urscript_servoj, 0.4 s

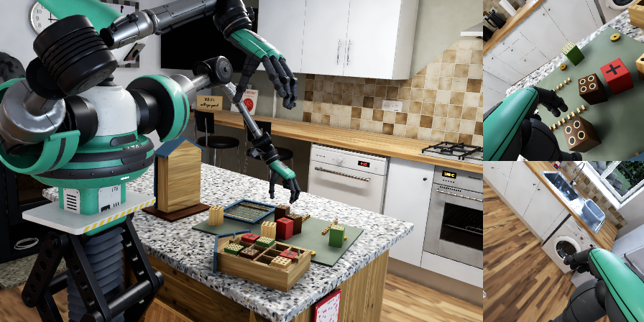R joints 121 22 -78 94 -96 100 -109, 431 7 526, 0 0 -100, 100 0 0, 96, tips 15 -12 123, 21 106 124, 4 106 125, -13 107 122, -28 104 102. L joints -3 115 -69 83 39 35 64, 234 668 106, 0 0 -100, -100 4 0, 64, tips 15 -7 124, 24 -86 125, 6 -86 126, -10 -41 66, -22 -39 59. Torso joints 405. Base. Camera 797 -815 608, -43 87 -23, 89 45 5
servoj([2.1069, 0.3834, -1.3553, 1.6419, -1.6683, 1.7499, -1.9037]) # right
rq_move(0) # right
set_thumb([0.015, -0.012, 0.123]) # right
set_index([0.021, 0.106, 0.124]) # right
set_middle([0.004, 0.106, 0.125]) # right
set_ring([-0.013, 0.107, 0.122]) # right
set_little([-0.028, 0.104, 0.102]) # right
servoj([-0.0455, 2.0150, -1.2070, 1.4524, 0.6750, 0.6126, 1.1178]) # left
rq_move(85) # left
set_thumb([0.015, -0.007, 0.124]) # left
set_index([0.024, -0.086, 0.125]) # left
set_middle([0.006, -0.086, 0.126]) # left
set_ring([-0.010, -0.041, 0.066]) # left
set_little([-0.022, -0.039, 0.059]) # left
set_torso([0.405])
set_base([0.000, 0.000, 0.0000])

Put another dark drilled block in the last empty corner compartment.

servoj([2.1069, 0.3850, -1.3548, 1.6438, -1.6679, 1.7501, -1.9035]) # right
servoj([-0.0768, 1.9467, -1.1644, 1.3962, 0.6404, 0.6032, 1.1313]) # left
rq_move(117) # left
set_thumb([0.015, -0.013, 0.124]) # left
set_index([0.024, -0.079, 0.125]) # left
set_middle([0.006, -0.079, 0.126]) # left
set_little([-0.021, -0.039, 0.059]) # left
